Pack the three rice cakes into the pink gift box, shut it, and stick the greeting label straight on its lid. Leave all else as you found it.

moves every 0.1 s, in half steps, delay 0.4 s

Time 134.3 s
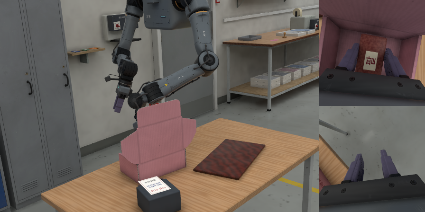C516 R438637701463593491476500597040e440583795 L485658617528586458417500444058e548578670

hold
hold
hold
L500500500
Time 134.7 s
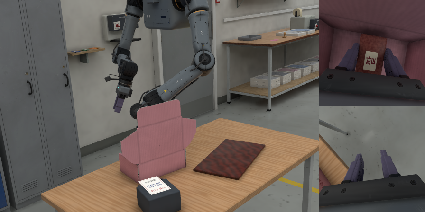C516 R438637701463593491476500597040e440583795 L487668614528586458417500444058e544577667

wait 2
R493498497482468513510 L495462508
R487494494468434525500 L490424514503504501475
R466480498469420526500 L479412523503522501500
R450462489476418522500 L473414524500542500500
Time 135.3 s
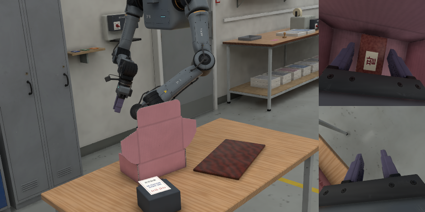C516 R438637701463593491476500597040e440583795 L487668614528586458417500444076e544577667

R433440476490424518500 L473414517497562499500
R421426472502432515500 L475418513500578500500
R414420469507436515500 L477418512500586500500
R411420471509436514500 L474418514500588500500e561456469
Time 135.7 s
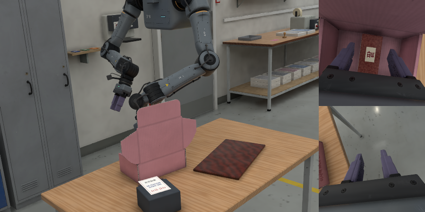C516 R434634700460583460440509579040e419574803 L484655617524587457413500451076e550577669

R411420471510438515500 L473418517500588500500e554450466
R411420471510440515500 L474418519500588500500
R412420473509438514500 L475418520500588500500
R416420475510436512500 L476418522501586502500
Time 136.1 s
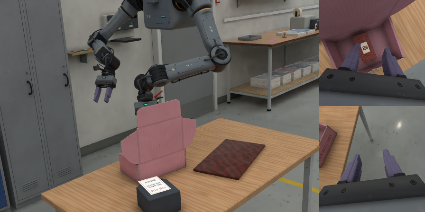C516 R418620695477578441407501537050e404560810 L479636621498587450400500503051e563572665

R437414483514430510500 L476418525501588502500
R470406493519422504500 L478418526500588500500e510436460
R517404513527418497500e494380404 L480416524500588500500e499446465
R553412528531424490500e507370406 L484418527500588500500e486454466
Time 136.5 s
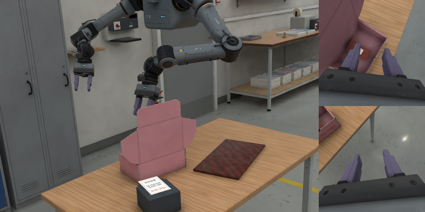C516 R399603689497580440401488490050e393543805 L473618625468586461423500564051e573559655

R543446523521454492500e511412439 L486416526500588500500e473446458
R514482510510484496500 L487420525503586501500e457452458
L492432521503572501500
L493446519502558499500
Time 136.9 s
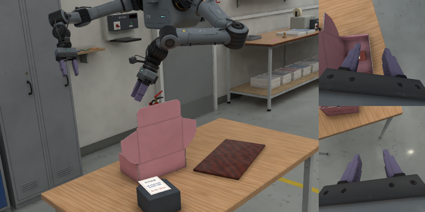C516 R392583688524588458424491436050e389521789 L468601631450586488478500598051e576544647

L493454519500550500500e452470473
L495462510500540500500e470454474
L501480502e486470485
hold
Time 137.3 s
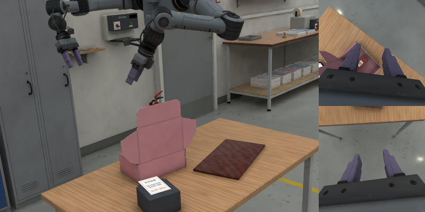C516 R397575691535590473438500421050e391509781 L465584636452586519538501593051e568536639

hold
hold
B501499502
B503497507
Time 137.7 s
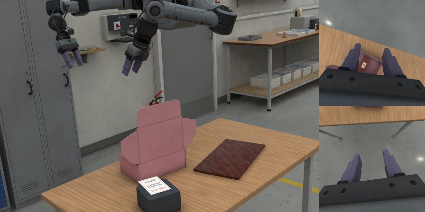C516 R397576691535590473438500421050e391509781 L464576638459586531562501579051e561529634

L498500501500502500500 B507494514
R500500500 B512491523
B516487531
B519484538
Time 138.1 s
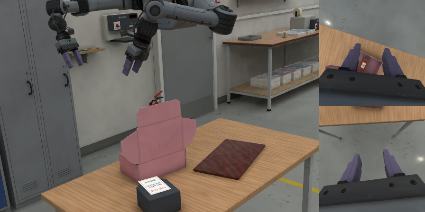C516 R397576691535590473439500421050e390509780 L465576638460586531561500579051e561529634

L500500500 B523481545
B527479552
B530477558
B532475564
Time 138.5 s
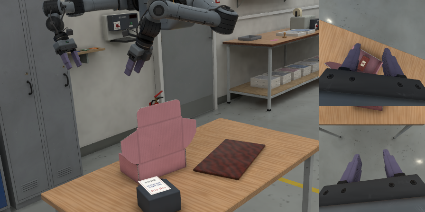C516 R397576683537590475444500417050e384509773 L467576636458586529557500582051e564529638

B535473569
B537471573
L499500498 B539470576
B541469578
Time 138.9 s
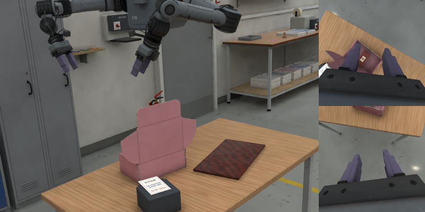C516 R397576667540590482457500410050e370509753 L474576630454586522543500590051e569529648

B542469580
B542469581
B542468581
B542468581
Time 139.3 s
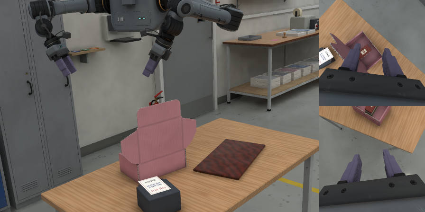C516 R402576644543590491479500402050e357509722 L485576625450586511522501598051e574529663

B541469580
B540470577
B538471574
B536473570
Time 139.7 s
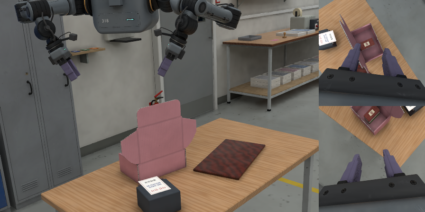C516 R413576620544590502503501400050e350509684 L498576622449586498497501600051e575529681

B533475565
B531476560
B528478554
B524481548
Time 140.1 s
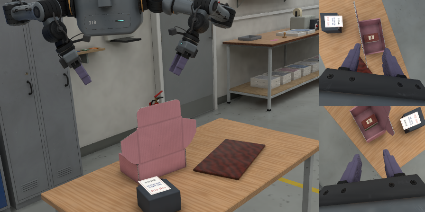C516 R429576600542590512527500404050e353509647 L511576622451586486474501596051e572529698

B520484541
B516486534
B513489526
B509492518
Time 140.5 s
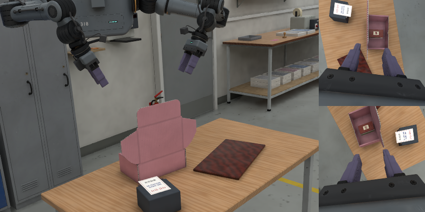C516 R445576587539590520545500410050e361509619 L521576624454586477456501590051e567529710

B505496509
hold
hold
R516520480503498493500e523496502 L507502503485492507500e510470557
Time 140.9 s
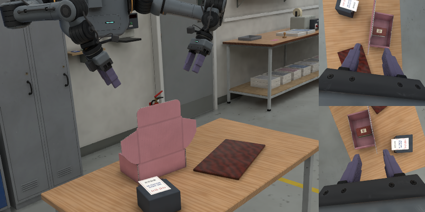C516 R455576581537590524554500416050e368509605 L527576627457586472447500585051e563529717

R533540458507498489500e551494506 L513504509470484516500
R541552453507498489500e577502513 L520512520465484512500
R541568453504500491500e589520522 L524534527466488495500
R536586460498504494500e580536522 L528556537473494477500
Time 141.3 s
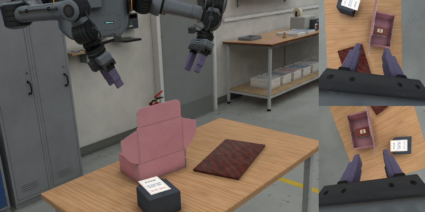C516 R457576580537590525555500417050e369509602 L528576627457586472445500584051e562529718

R527600483492510503500 L526576541493502459500
R514606503488514510500 L518590529513508456500
R498608520485514514500 L499608503526508477500e497626457
R482596535487510513500 L484616479530506502500
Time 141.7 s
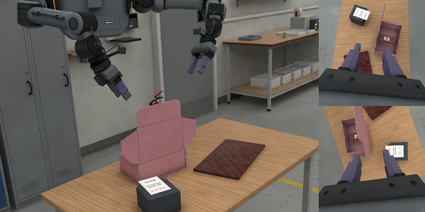C516 R465587571543585529556500417050e385511605 L532581631458575449437516576051e564511740

R453562553500494507500 L469610458532504527500
R439528557510482501500 L461592456528502537500
R459508533 L472548470515500524500
L493514493504500507500
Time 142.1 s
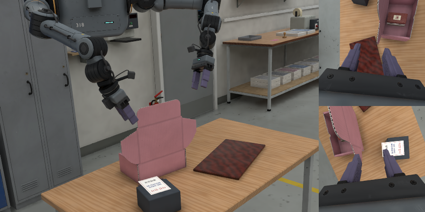C516 R468610571540589520550497413050e390521608 L536600636476586455445526579051e563518738

R503500505502498499500
hold
hold
R500500500
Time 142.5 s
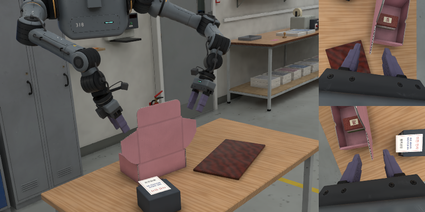C516 R458618580536590524555500416050e378525606 L529619628457586471444500583051e558542720

hold
R503500501 L503500501
hold
hold
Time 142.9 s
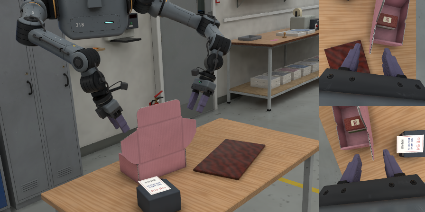C516 R459618581536590524556500417050e378525606 L529619628457586471444500583051e557542720

hold
R509526506502500496500 L487524491499500506500
R517552513506500491500 L474546486495500510500
R518560517506500491500 L468556487495500510500
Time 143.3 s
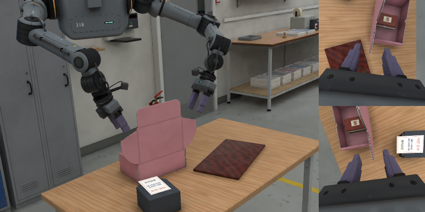C516 R459618581536590525556500417050e379525606 L530619628457586471444500583051e558542720

R517552515505500492500 L474550486495500508500
R516540511 L480538484
R514528508501500497460 L485528491498500501460
R509516506499500498460 L491516494497500499460
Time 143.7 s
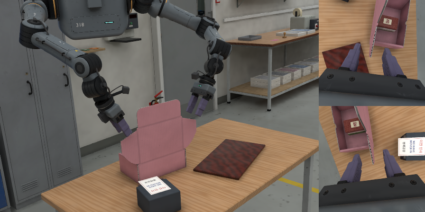C516 R461624582539588527556500417050e381529608 L527624627454583470444499583051e556545718

R504510502500500500460 L496508498500500500460
hold
hold
R498498501500500500460 L500498500500500500460
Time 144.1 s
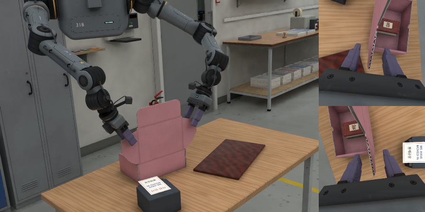C516 R464633585542586529556500417050e387535611 L522633624451581468445499583051e552551715

R500500500500500500473
R500500500
L500500500
hold
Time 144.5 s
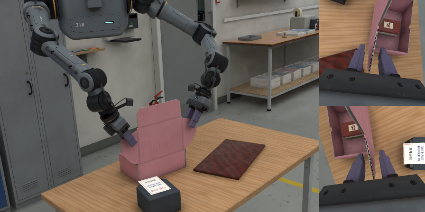C516 R465634585542586529556500417027e388536612 L522634624451581468445499583026e552551715

hold
hold
hold
hold
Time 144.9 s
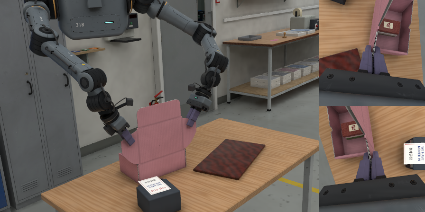C516 R465634586542586529556500417007e388536612 L522634624451581468445499583007e552551715

R499500498 L497502499
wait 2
R494500506497520499500 L492504505496482498500
R491500513495538496500 L486504511492464495500
R490500518494544494500 L482506516492456495500
R494500516496544493500 L482506513492456498500
R495500515496544493500 L483506511493456500500
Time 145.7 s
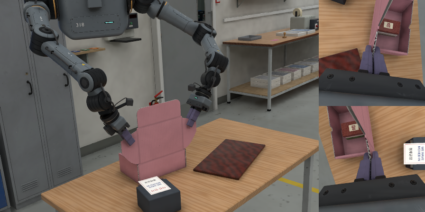C516 R465634585543586528555500416007e388536612 L522634624452581467443500582007e552551715

R495500515497544492500 L481506512493456500500
R496500517497544492500 L483506511493456500500
R498500515496544490500 L484506508493456500500
R499502517496544490500 L484508508493456500500
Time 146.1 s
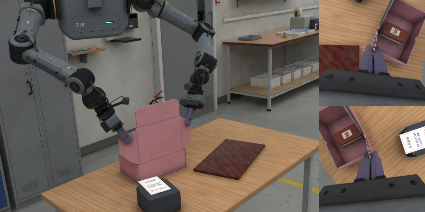C516 R463634589552585508525494403007e367542610 L519634627468580449420506560007e552551729

R501502516499542491500 L483508506491456501500
R501502516499542491500 L483508506491458501500e457544529
R502502515498542489500 L483508503491458501500
R503502517498542489500 L483508503491458501500
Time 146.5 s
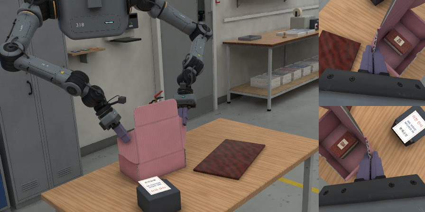C516 R462635592556582487491491401007e355549614 L516634629487576437405509530006e550552739

R505502516499542491500 L485508502491458501500
R507504515499542491500 L485508502492456503500
R507504515500542488500 L485508502490456504500
R507504515500540488500 L485508502490458504500
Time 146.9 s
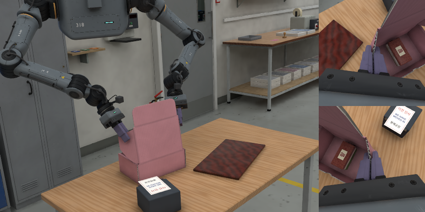C516 R461635596554577468459491409007e350556620 L513635630508571430400509497006e542561745

R507504515500540488500 L487508501490458504500
R507506515497538488500 L486510504487460501500
R505512518492532484500 L484514508483466499500
R496520524483518480500 L485522517475480490500
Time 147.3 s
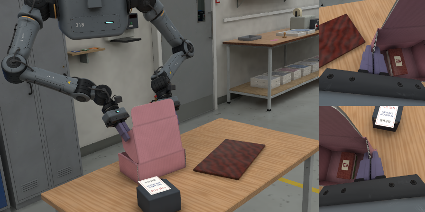C516 R462636599547573450431495428007e351563626 L510636631530566431407505465006e527573746

R489526528472506478500 L484528524469492482500
R487532527466498479500e557522523 L485534528467498478500
R487532525464498478500e543552560 L485536528467498478500
R488534522464498478500e531568590 L486538526467500478500
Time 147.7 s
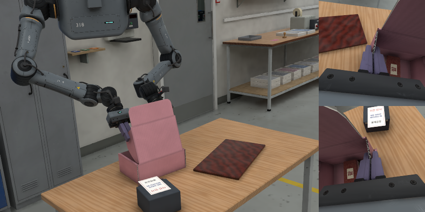C516 R462638602540564435414502449007e358566628 L506638631548557433419498441006e511583742

R488534519464498480500e527568606 L488536522469500477500e427518478
R491528515469498484500e526554602 L492532517474500481500e421514476
R493524511475498487500e530538592 L493526511480500487500e426510473
R496522509478498488500e544530595 L496522509483500487500e428508461
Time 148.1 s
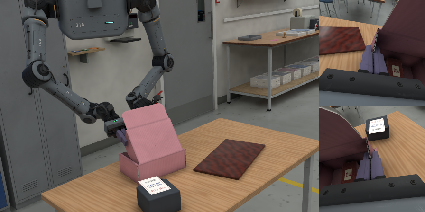C516 R459644607549537421414504449007e369572634 L503644636557527422420497441006e500586742

R496518509484498489524e543520584 L495518508486500490524e440504462
Re522508543 L496510505e471502480
hold
hold
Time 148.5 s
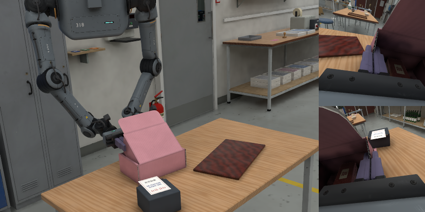C516 R457650610553512416415503447007e375583655 L501650640558502419419497442006e484589736

hold
hold
hold
hold
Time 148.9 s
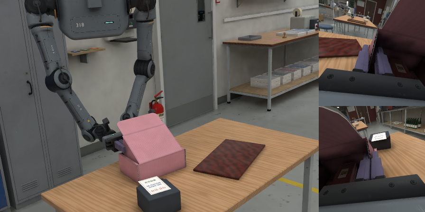C516 R457651611554505416416504446008e381586667 L501652640558496419418497442026e476590731

hold
hold
hold
hold
L502500499
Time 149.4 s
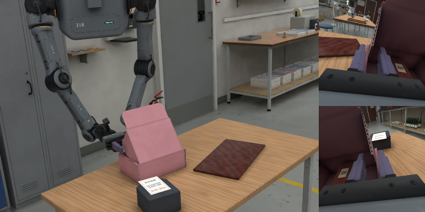C516 R457651611554506416416504446031e381586666 L501652640558497419419497442030e476590731

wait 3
R476504534503500501500e467508507 L480498536502502499500e490494540
R456506566509500499510e432514508 L470492569502506496500e491488579
R453512565527498495500 L491484572511514491500e539482599
R470516538544498491500 L532470546516524485500e597474597
R483514518550498490500 L557462526519528481500
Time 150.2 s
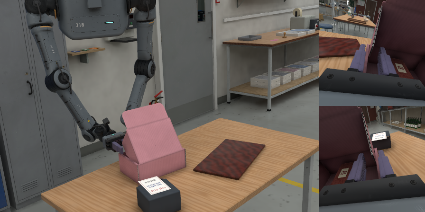C516 R457651611554506416416503446031e381586666 L501652641558497418418497442030e476590731

R483514522560498486500 L565460520524534478500
R479510530569498485500 L566458518527538476500
R492484529573504485500 L564458485530540476500
R511444529571512486500 L551468435529542479500
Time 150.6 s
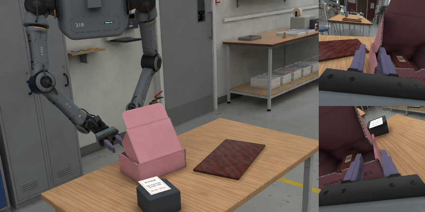C516 R448654623555524420417520448041e364587662 L502647654547500412412509453030e485586751

R524412530562518487500 L535478398528538485500
R533394526548522491500e478478473 L522486385526532488500
R539390525545524493500e497490483 L513490383525530491500
R546388521548524491500e498502504 L513490383523530492500
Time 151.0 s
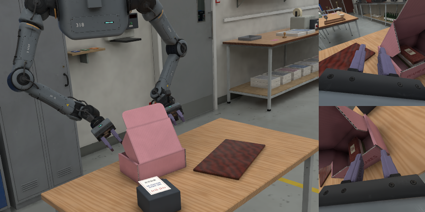C516 R445653630558554439420551469041e345580650 L516638653521515403407532484030e519571761

R544404513546522487500e492520540 L515492396521526492500
R535434499541518483500e493536575 L511494420517520494500
R527456495539516480500e506546596 L508496438514516496500
R525462491539514480500 L508496441512514497500
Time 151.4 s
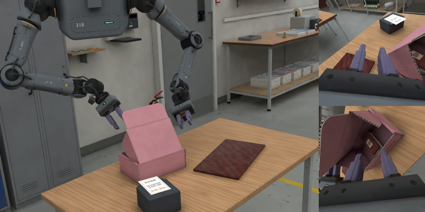C516 R453630636554571454422563506041e338575644 L520635628499532405410540514030e539562747

R526464486541514479500 L500500436518516495500
R528466477545516474500e566528553 L491508433529520493500
R530468476548516472500e560514512 L483514432535524492500
R522476482537512479500e537504491 L460530447550524490500
